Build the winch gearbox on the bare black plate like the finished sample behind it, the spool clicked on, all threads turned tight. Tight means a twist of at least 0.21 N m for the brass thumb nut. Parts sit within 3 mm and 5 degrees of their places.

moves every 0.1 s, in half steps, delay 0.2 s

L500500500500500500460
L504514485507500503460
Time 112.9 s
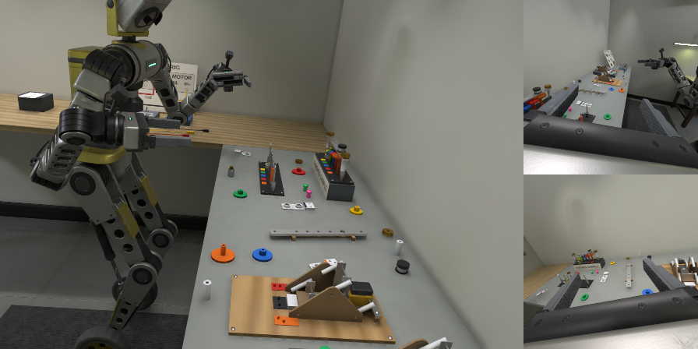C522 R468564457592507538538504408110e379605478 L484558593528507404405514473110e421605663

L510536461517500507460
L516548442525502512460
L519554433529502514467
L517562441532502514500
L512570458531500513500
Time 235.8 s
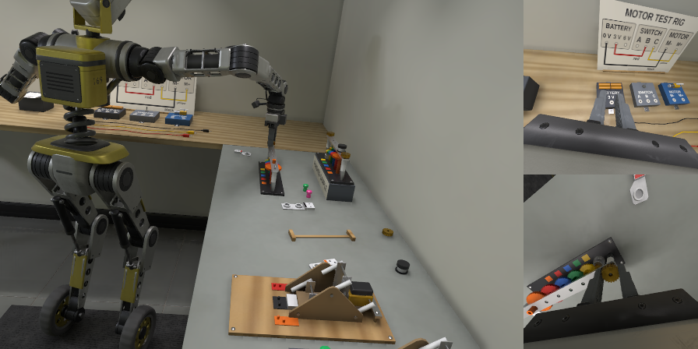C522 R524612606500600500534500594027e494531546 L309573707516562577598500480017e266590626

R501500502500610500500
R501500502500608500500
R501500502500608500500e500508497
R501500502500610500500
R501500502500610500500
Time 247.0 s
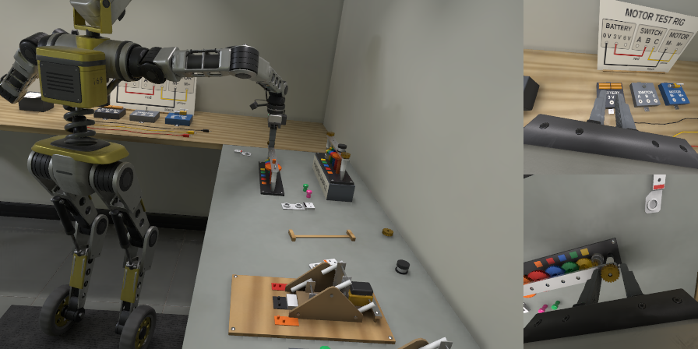C522 R524613606500600500489500599035e494532546 L309573707516562577598500480017e266590626

R500500500500406500465
R500500500500484500500
R499500498500566500500e499504496
R499500498500602500500
R499500498500608500500
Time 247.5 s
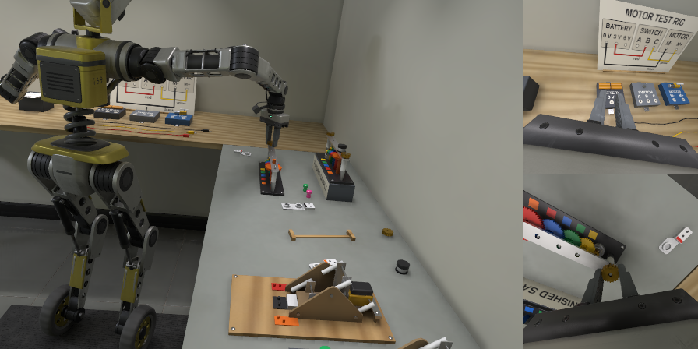C522 R524613606500600500438500578027e494532546 L309573707516562577598500480017e266590626

R499500498500608500500
R500500500500610500500
R498500501500610500500
R498500501500608500500
R498502501500608500500
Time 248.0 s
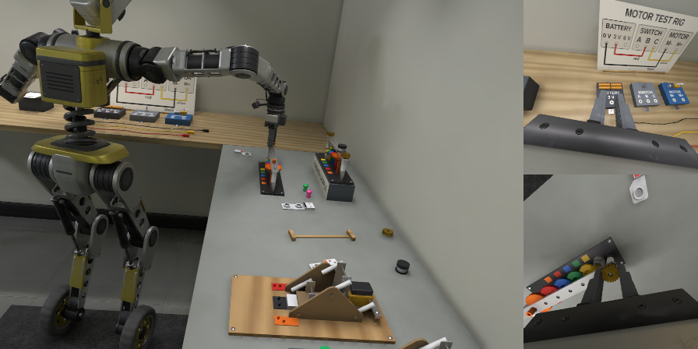C522 R524613606500600500535500594027e494532546 L309573707516562577598500480017e266590626

R500502503500610500500
R500502503501610502500
R500502503501608502500
R500502503500608500500
R502502503500610500500
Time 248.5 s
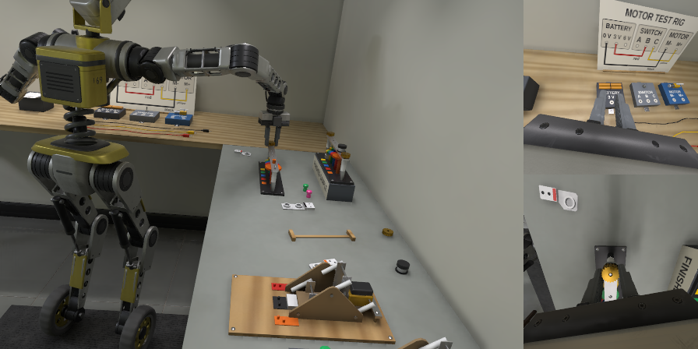C522 R524613606500600500598500518027e494531546 L309573707516562577598500480017e266590626

R502502503501610502500e500508497
R502502503501608502500
R502502503500608500500
R504502502500610500500
R504502502500610500500
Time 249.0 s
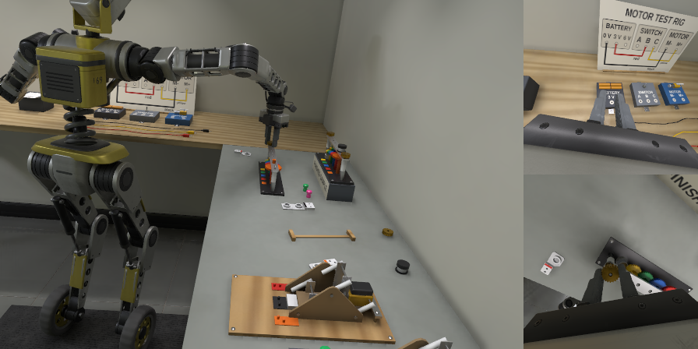C522 R524613606500600500566500425027e494531546 L309573707516562577598500480017e266590626

R504502502500610500500
R504502502500608500500
R506502501500608500500
R504502499500610500500
R504502499499610498500
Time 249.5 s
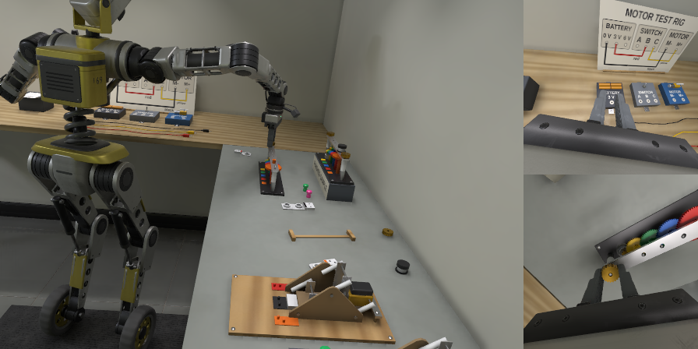C522 R523613606499600500469500405027e494530547 L309573707516562577598500480017e266590626

R504502499499610498500
R503502498500608500500
R503502498500608500500
R503502498498602501500e500502500
R503502498498564501500
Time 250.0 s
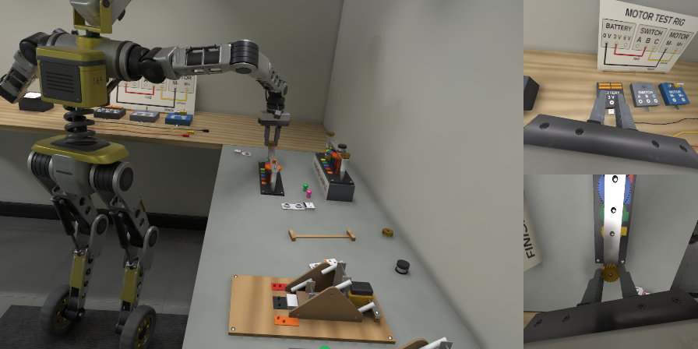C522 R524613606500600501402500478027e494528548 L309573707516562577598500480017e266590626

hold
R500502497500504500500
hold
hold
R500502497498454501510
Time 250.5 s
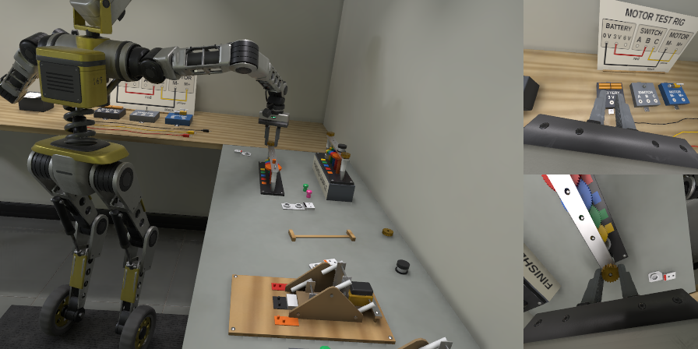C522 R524613606500600501402500517027e493528548 L309573707516562577598500480017e266590626

R500502497500406500508
R502500499500390500500
R500498500500390500500
R501500502500392500500
R500502500500392500500
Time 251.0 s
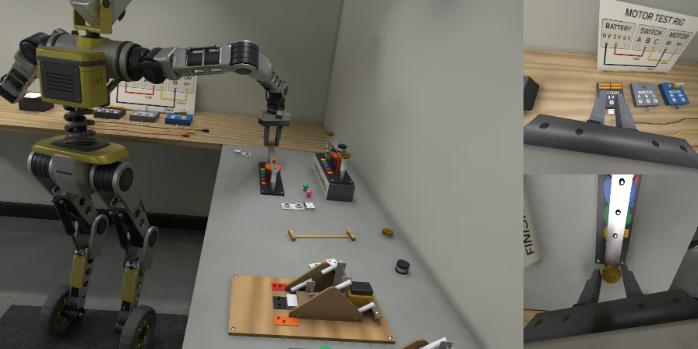C522 R524613606500600500411500454035e494529548 L309573707516562577598500480017e266590626

R500500500502390499500
R500500500502390499500
R500502500500392500500
R500502500500392500500
R501500502500390500500
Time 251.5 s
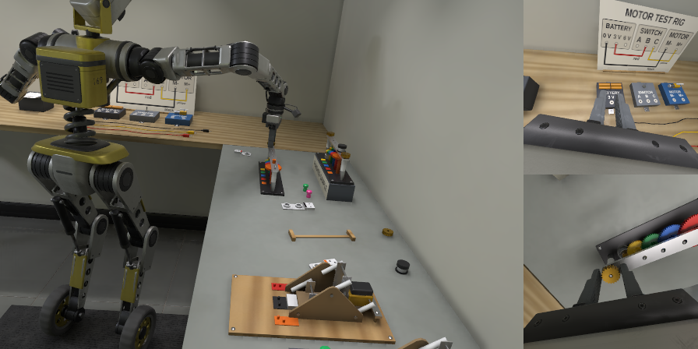C522 R524613606500600500495500400035e494529547 L309573707516562577598500480017e266590626

R503500500500390500500
R500500500502392499500e500510493
R500500500502392499500
R500500500500390500500
R500502500500390500500
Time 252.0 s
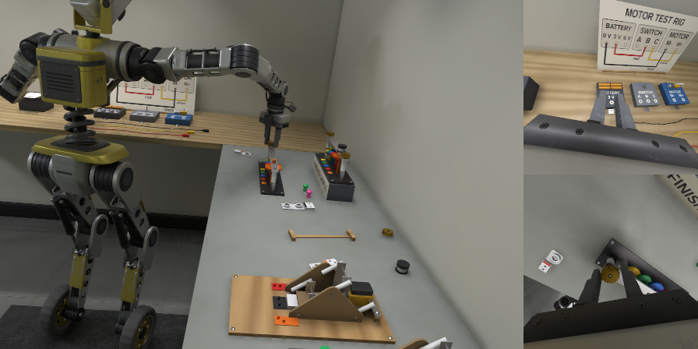C522 R524613606500600500583500444035e494531547 L309573707516562577598500480017e266590626

R500500500500392500500
R500500500500392500500
R500500500500390500500
R500500500500390500500
R503500500500392500500
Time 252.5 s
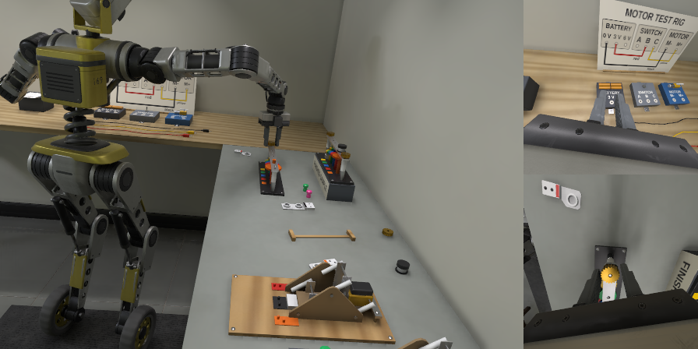C522 R524613606500600500590500543035e494532546 L309573707516562577598500480017e266590626

R509500499502392499500
R517498496502390496500
R525498494503390493500
R534498496503390490500
R542498500505388489500
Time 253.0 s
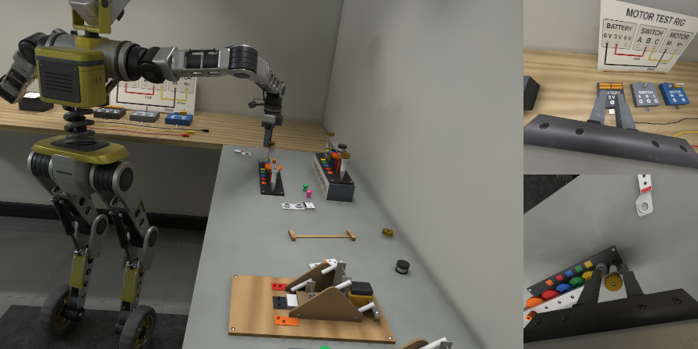C522 R519613606496600500509501600036e494532546 L308573707516562577598499480017e266590626

R549498504505388487500
R556500507508402484467
R516510506504478495500
R502502499500560493500
R503502500499600496500
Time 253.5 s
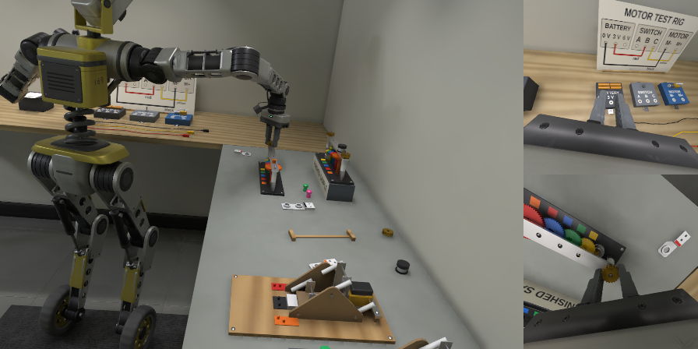C522 R524613606498600500428499569027e494532546 L310573707516562577598500480017e266590626

R500502500499608498500e499504496
R502502499500608500500
R500502500500608500500
R500502500500608500500
R500502500498608501500
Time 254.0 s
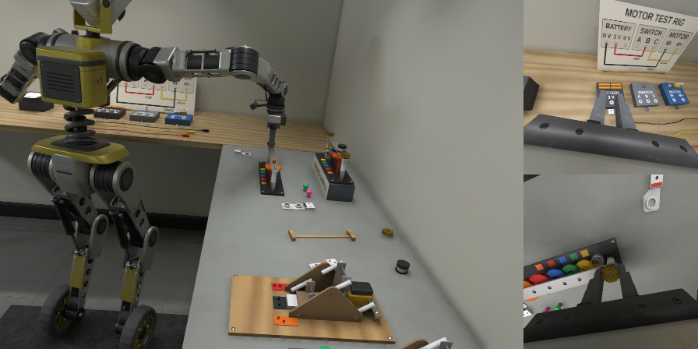C522 R524613606500600500513500599027e494532546 L309573707516562577598500480017e266590626

R501502502498608501500
R501502502500608500500
R501502502500608500500
R501502502500608500500
R501502502500608500500
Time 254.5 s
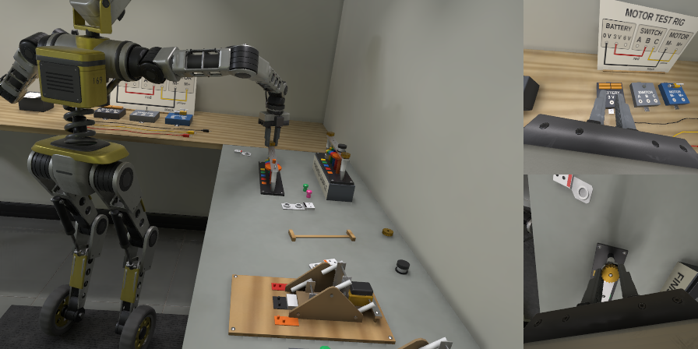C522 R524613606500600500595500531027e494531546 L309573707516562577598500480017e266590626

R501502502500608500500
R501502502500608500500
R501502502500608500500
R501502502500608500500
R503502500500608500500e501504502
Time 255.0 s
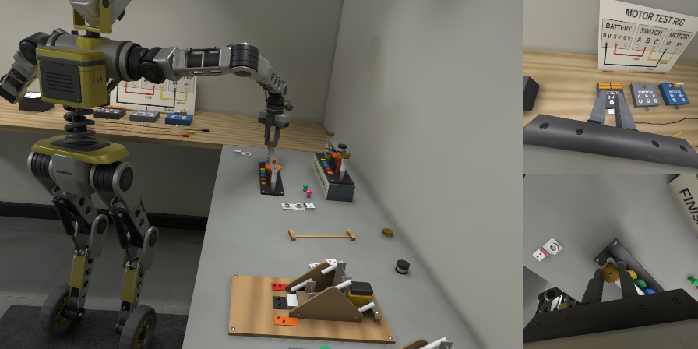C522 R524613606500600500582500443027e494530547 L309573707516562577598500480017e266590626

R503502500500608500500
R503502500500602500500
R503502500500564500500
R503502500500524500500
hold
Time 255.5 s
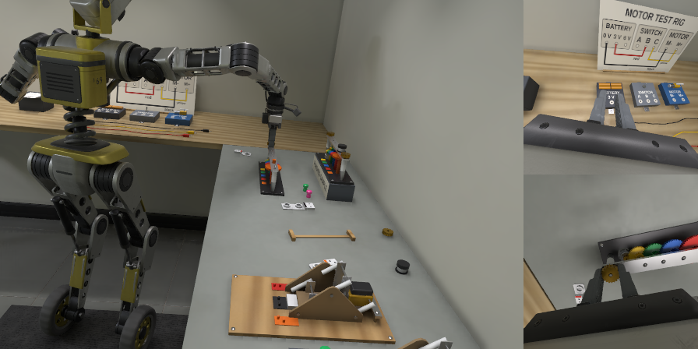C522 R524613606500600500502500400027e494530547 L309573707516562577598500480017e266590626

hold
R503502500500504500510
R503502500500502500508
hold
hold
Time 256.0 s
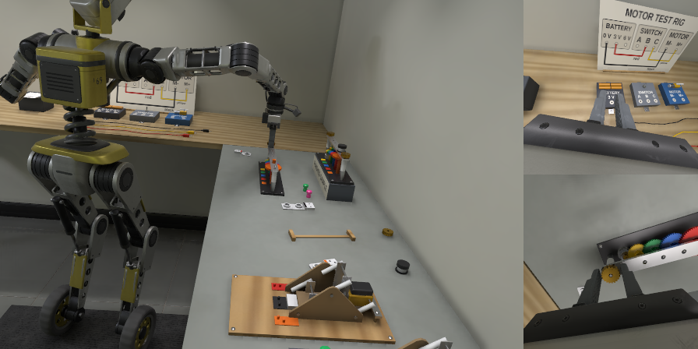C522 R524613606500600500497500400035e494530547 L309573707516562577598500480017e266590626

hold
hold
R503480500500500500517
R509462499500498497500
R523464498502488489500
R537478496501480480500
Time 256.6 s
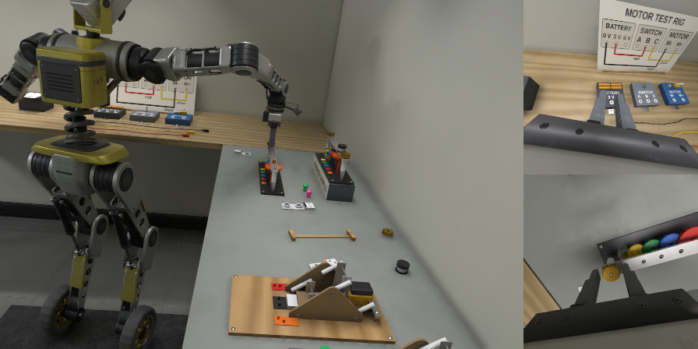C522 R525610606500600500497500400052e494530547 L309573707516562577598500480017e266590626

R545486495503476476500
R550488494503476476500
R550486494503476476500
R550488494504478475500
R548486495507478475500
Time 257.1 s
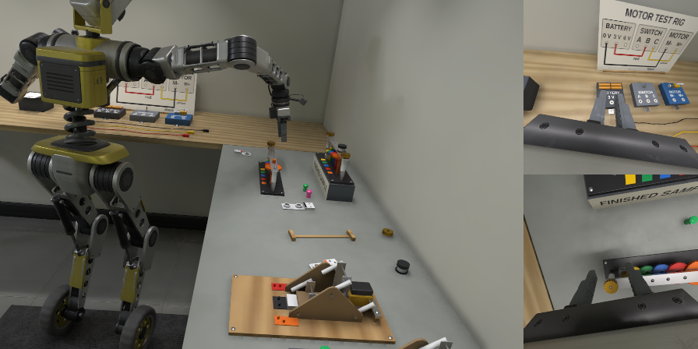C522 R536605605519598503517500401052e492525545 L309573707516562577598500480017e266590626

R543488499508478477500
R536490499506480481500
R528492498504484485500
R516496498
hold
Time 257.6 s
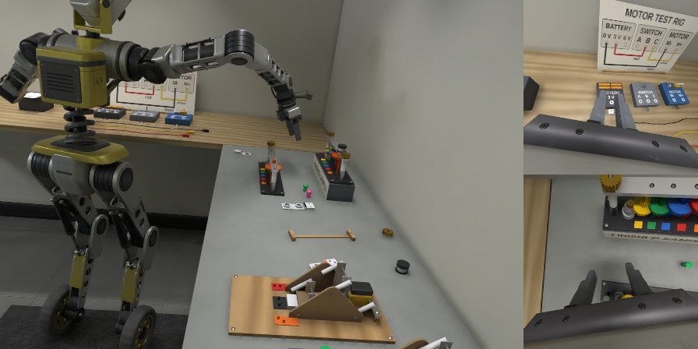C522 R547602604537592515536500407052e490522542 L309573707516562577598500480017e266590626

hold
hold
B500500503
R500500500 B500500513
B500500528
R500500503 L497500500 B500500542
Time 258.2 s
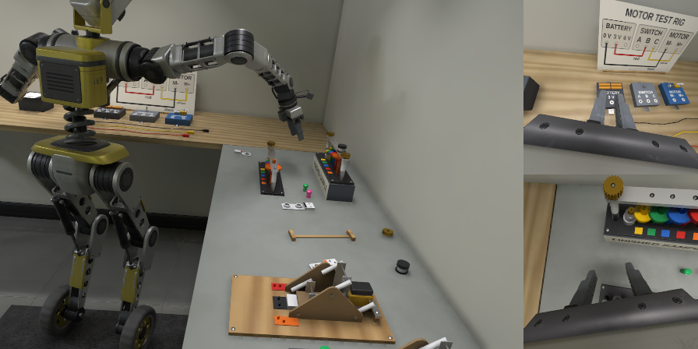C522 R548601605539591516538500408052e490521542 L309573707515562577598500481017e266590626

B500500553
R498500501 B500500562
R498498501 B500500568
L497500500 B500500571
B500500571
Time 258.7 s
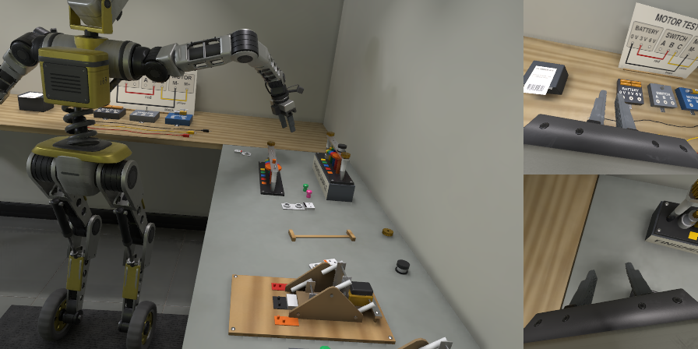C522 R540601635535591522553500415052e492521564 L286573695502562579600500497017e258590608

R500500500 B500500567
B500500561
B500500552
L503500500 B500500541
R502500499 B500500527
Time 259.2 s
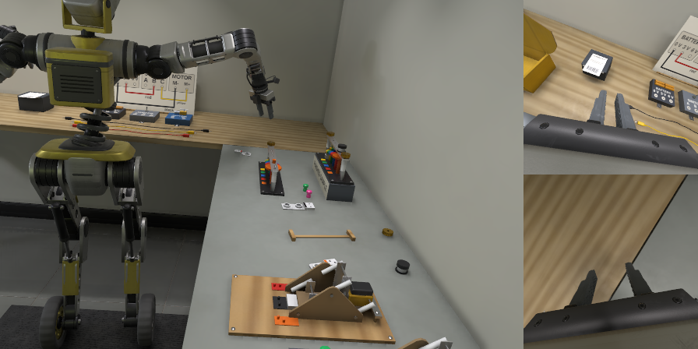C522 R516601678528591531573500432052e489521596 L256573670482562577597500523017e251590578

L501500502 B500500513
R503500498 L502500503 B497500503
R503500498 B491500499
B483500499
B474500500
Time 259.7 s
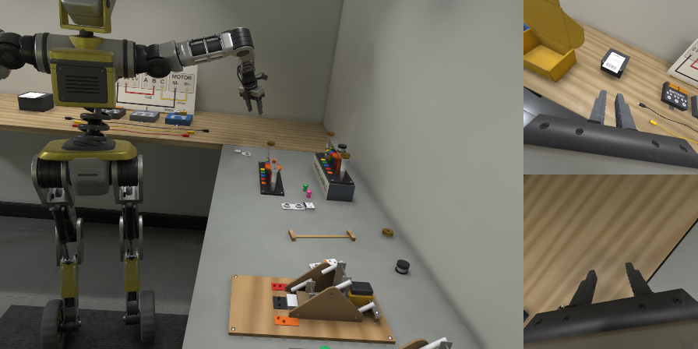C522 R506601691526591533579500439052e486521607 L248573659475562575595500532017e251590568

B466500501
B459500501
B453500500
B447500500
B442500500
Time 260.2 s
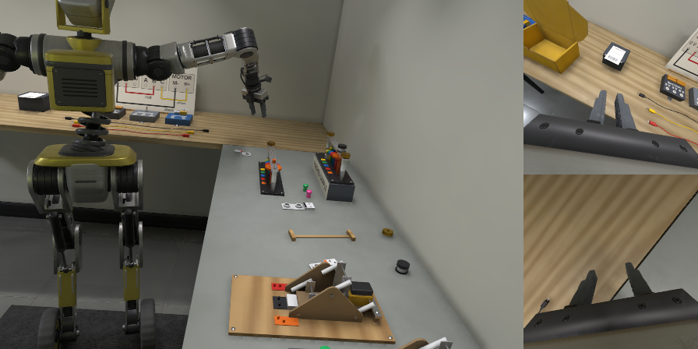C522 R511601676525591533579500439052e491521592 L252573645475562574595500532017e255590553

B438500500
B435500500
B433500501
B431500501
B431500500
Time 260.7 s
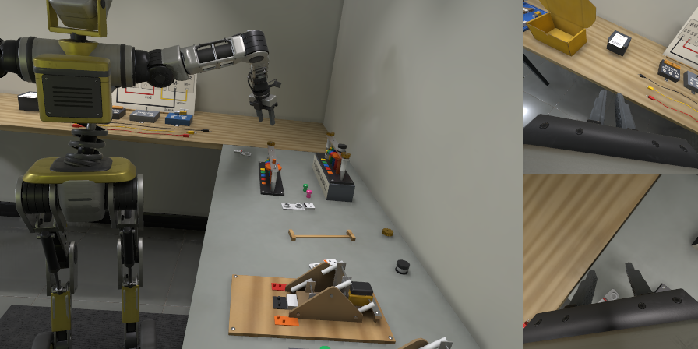C522 R520601644525591533579500439052e500521561 L262573613475562575595500532017e265590522

B431500500
B433500500
B436500500
B439500500
B443500501
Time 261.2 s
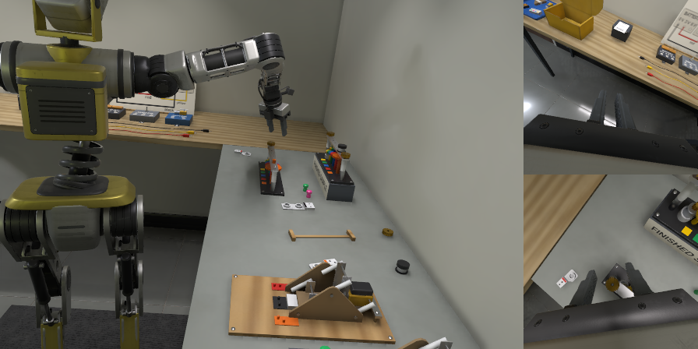C522 R531601608525591533579500439052e511521524 L273573576475562575595500532017e276590485

B449500501
B455500500
B462500500
B469500500
B477500500
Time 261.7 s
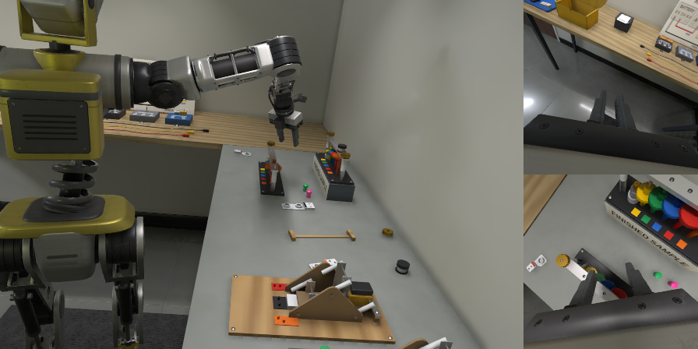C522 R540601579525591533579500439052e520521495 L281573547475562575595500532017e285590456

B485500500
B493500500
B498500495
B500500484
B500500469
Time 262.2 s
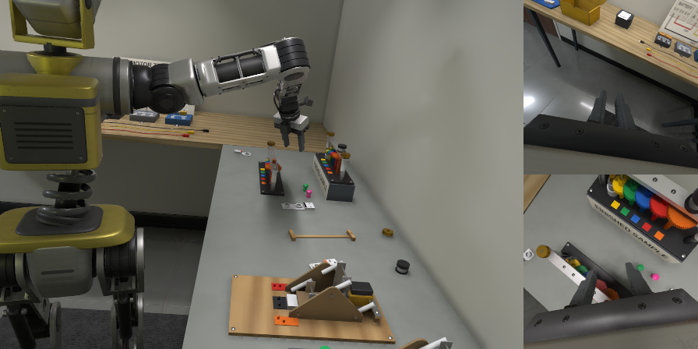C522 R543601568525591533579500439052e523521485 L284573536475562575595500532017e288590445

R503502498 B500500455
L501500502 B500500444
R500500497 B500500436
L503500500 B500500431
B500500429
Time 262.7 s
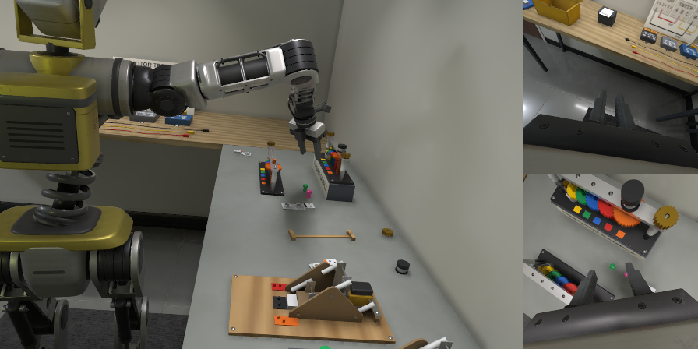C522 R558601548530591529571500429052e527521468 L297573552485562577598500519017e289590460

R500500500 B499500431
B499500436
B500500443
B501500454
R500500503 L498500501 B500500467
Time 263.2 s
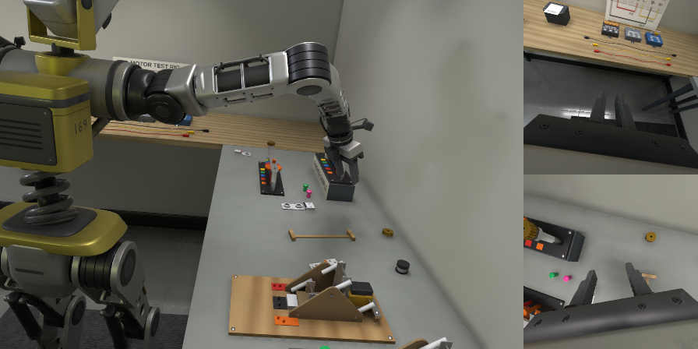C522 R579601504536591521550500413052e529521435 L329573575505562578600500493017e297590490

B500500481
L497500500
R500500503e502508496 L497500500
hold
hold
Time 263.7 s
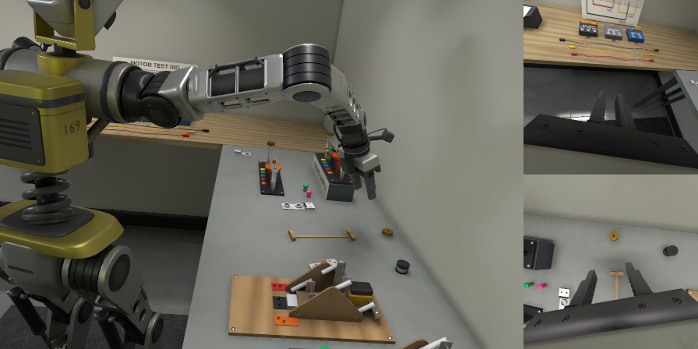C522 R585601484538591517540500408052e527521421 L344573583514562577598500482017e302590501

hold
hold
R510508500504492492500
R521518502510482483500
R524522503512478479500
